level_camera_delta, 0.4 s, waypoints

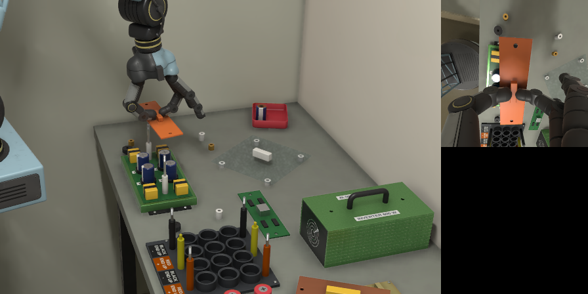R -133 764 1583, 10 99 5, 91 -11 40, 5, tips 0 -17 157, 30 97 176, 0 12 159, -30 95 177. Base. Camera 922, 1 47 88, 100 -2 0

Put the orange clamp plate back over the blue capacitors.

R498518455499512500495t500515491i500499500m500478485r500500500 B500500500
